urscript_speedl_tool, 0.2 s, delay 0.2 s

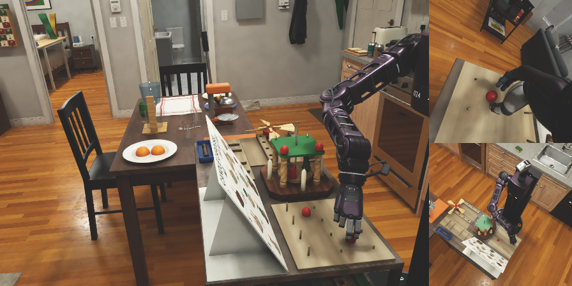R 317 569 705, 5 99 13, -34 14 -93, 34, tips 12 16 104, 20 62 105, 5 63 105, -8 33 55, -18 33 50. Base. Camera 617, -2 40 91, 100 5 0

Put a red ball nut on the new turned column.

speedl(in_tool([0.001, 0.004, 0.018, 0.00, 0.00, 0.00]), a=5)
rq_move(148)
set_thumb([0.000, 0.000, 0.000])
set_index([0.000, 0.000, 0.000])
set_middle([0.000, 0.000, 0.000])
set_ring([0.000, 0.000, 0.000])
set_little([0.000, 0.000, 0.000])
set_base([0.000, 0.000, 0.00])
